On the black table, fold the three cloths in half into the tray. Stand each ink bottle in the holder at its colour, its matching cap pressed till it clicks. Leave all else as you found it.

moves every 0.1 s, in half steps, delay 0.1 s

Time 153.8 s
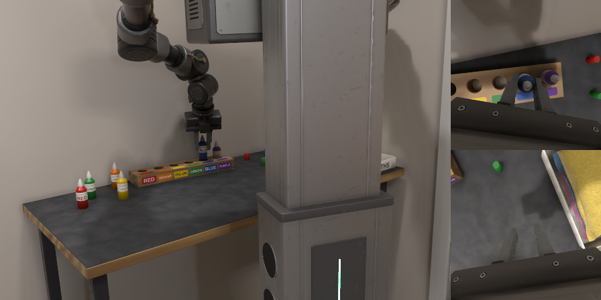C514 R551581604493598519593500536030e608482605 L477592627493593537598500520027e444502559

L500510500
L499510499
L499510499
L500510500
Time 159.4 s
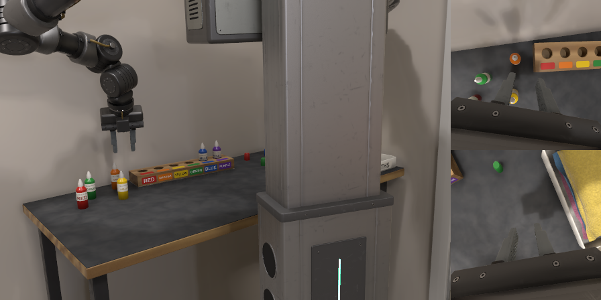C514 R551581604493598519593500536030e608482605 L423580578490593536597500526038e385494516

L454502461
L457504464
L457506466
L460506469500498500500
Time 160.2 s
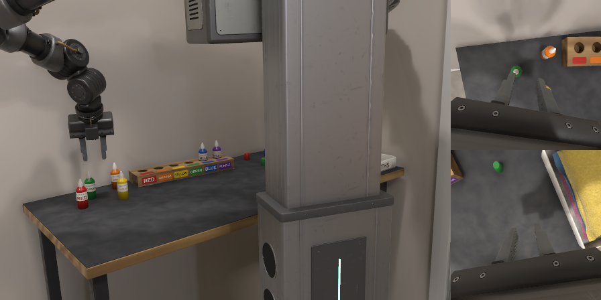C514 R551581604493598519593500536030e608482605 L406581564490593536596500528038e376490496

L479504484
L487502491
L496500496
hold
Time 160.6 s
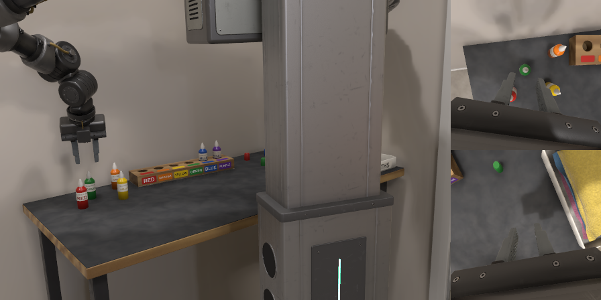C514 R551581604493598519593500536030e608482605 L403582561490593536596500528038e375489491

hold
hold
L500506503
L497514506
L498524509e505508513
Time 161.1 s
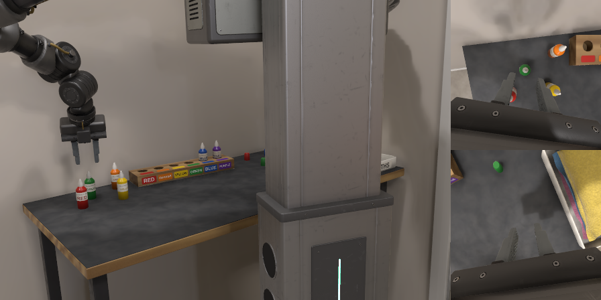C514 R551581604493598519593500536030e608482605 L403583561490593536596500528038e375489492

L496530513500498500500
L496536516
L498540511
L496542510
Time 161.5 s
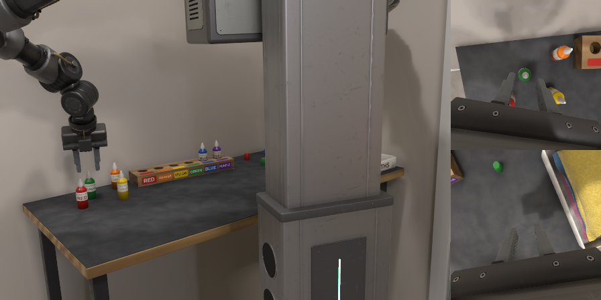C514 R551581604493598519593500536030e608482605 L402590564489593535596500528038e377492494

L498542509
L499538507503500500500
L500534506
L499526504
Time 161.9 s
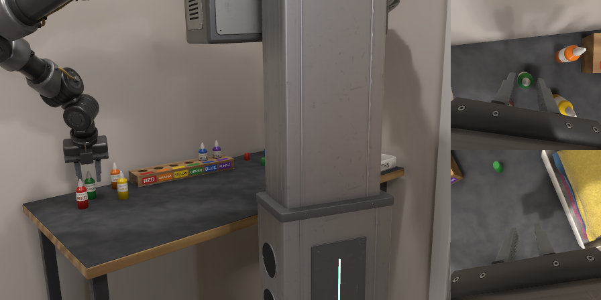C514 R551581604493598519593500536030e608482605 L402598566489593536596500528038e379497496

L499520501
L500510500
hold
L500500500
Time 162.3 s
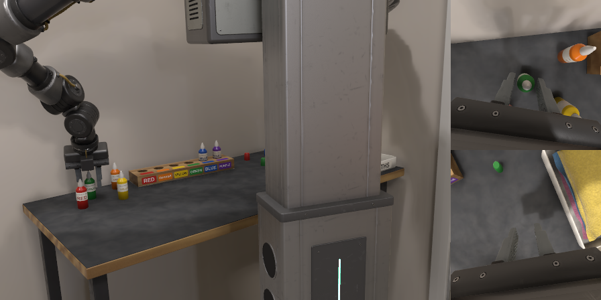C514 R551581604493598519593500536030e608482605 L401602566489593536596500528038e380500497

hold
hold
L500500500500500500496
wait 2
L500498500500500500496
hold
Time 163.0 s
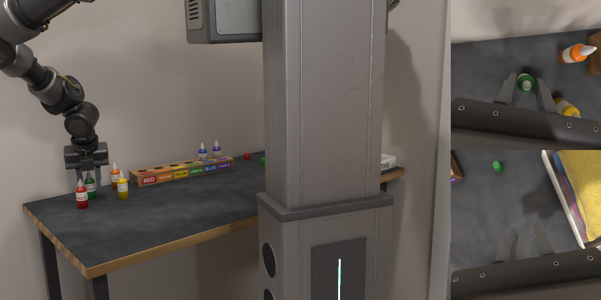C514 R551581604493598519593500536030e608482605 L401602566489593536596500528034e380500497

L500500500500500500496
hold
L501500499500500500496
hold
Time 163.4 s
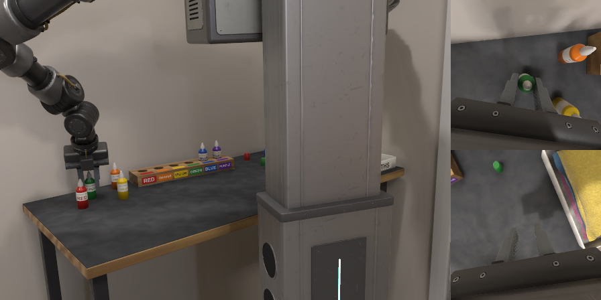C514 R551581604493598519593500536030e608482605 L401602566489593536596500528027e380500497

L500500500
hold
hold
L500490500
L500480500
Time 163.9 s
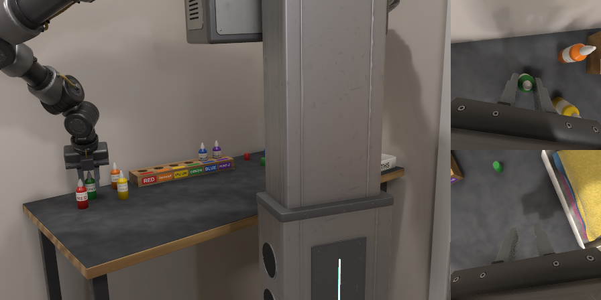C514 R551581604493598519593500536030e608482605 L402602566490593536596500528027e380500497

L499470501
L500468500e492478500
L500466500
L503464500
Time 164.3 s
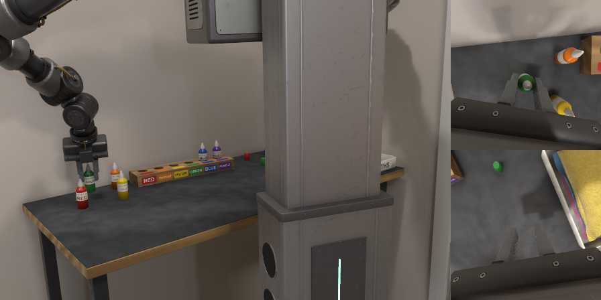C514 R551581604493598519593500536030e608482605 L401596566489593536596500528027e379497496

L500462500
L500458500
L501456501
L507456504
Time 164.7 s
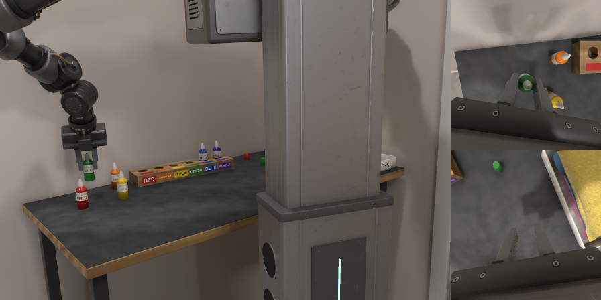C514 R551581604493598519593500536030e608482605 L402587566489593536596500528027e377492495

L513452512
L521450519
L528456526
L534464528
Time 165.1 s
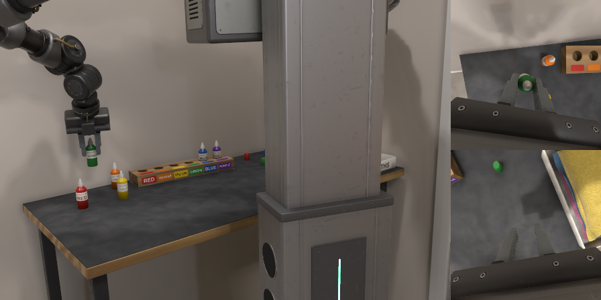C514 R551581604493598519593500536030e608482605 L405578569489592537596500528027e376488497

L537478531e513498548
L535492532e516500550
L538500532499502501500
L541500535
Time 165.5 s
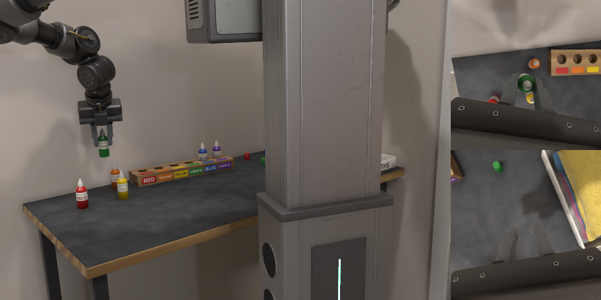C514 R551581604493598519593500536030e608482605 L412574576489593536596500528027e379488506

L545502536
L547502540
L549502542
L550502543500502500500
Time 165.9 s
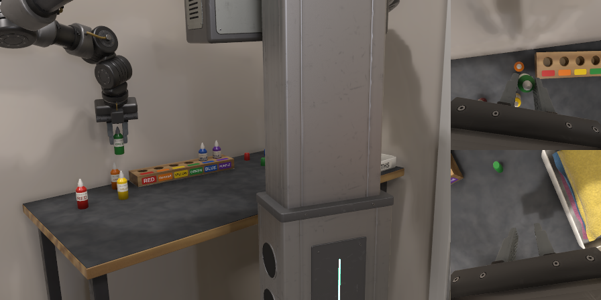C514 R551581604493598519593500536030e608482605 L421574583489593536596500527027e384490517

L550502543
L552502544
L553504543500502500500e541506553
L553504543e542506552
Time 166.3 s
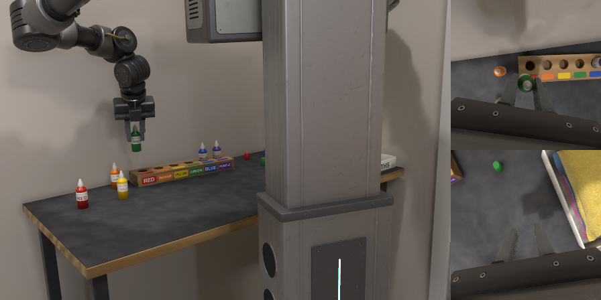C514 R551581604493598519593500536030e608482605 L432575592490593536596500527027e392493528

L549504542e542508546
L549504542e543506545
L546504539e543504542
L546506539e546508539
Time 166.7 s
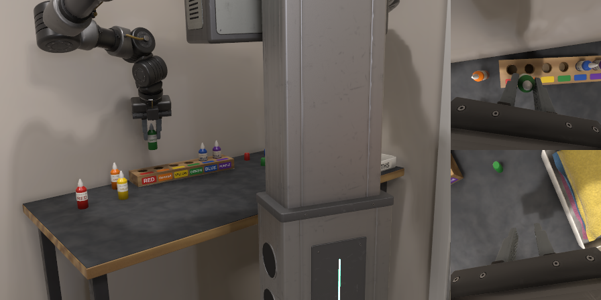C514 R551581604493598519593500536030e608482605 L442576601490593536597500526027e401495538

L546510539500502500500e545508536
L546512539
L544512538
L544514535
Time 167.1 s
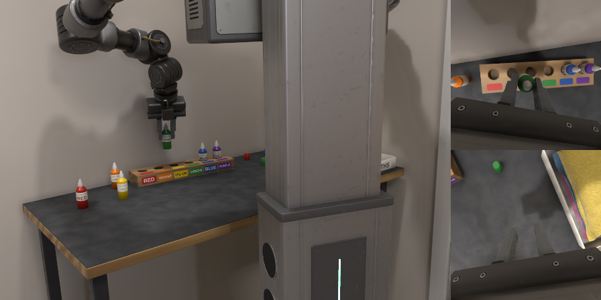C514 R551581604493598519593500536030e608482605 L452578609490593536597500525027e411496546

L543516534
L537518531
L531518526
L526518521
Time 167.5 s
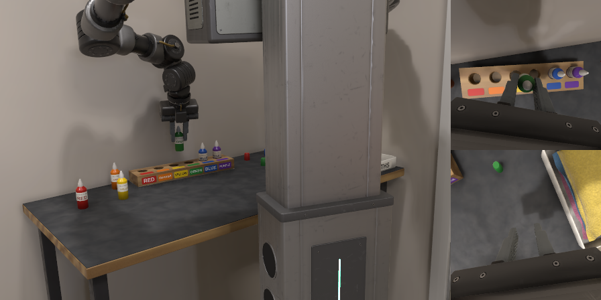C514 R551581604493598519593500536030e608482605 L460582616490593536597500525027e421498552

L519518518
L515520514
L512522508
L509524505
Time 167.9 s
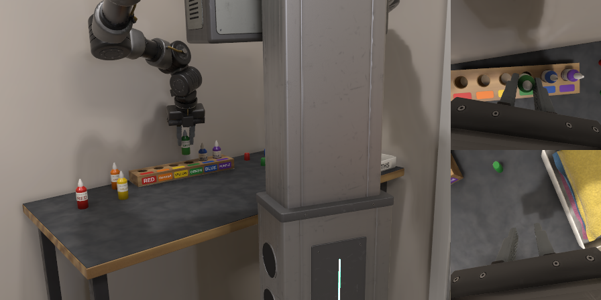C514 R551581604493598519593500536030e608482605 L464586620490593536597500525027e428501554

L506524505
L504522504
L501514501
L500506500
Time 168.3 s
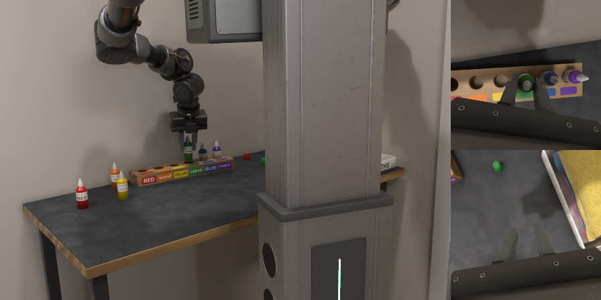C514 R551581604493598519593500536030e608482605 L466591621490593536597500525027e431503554

Le500494503
hold
hold
hold
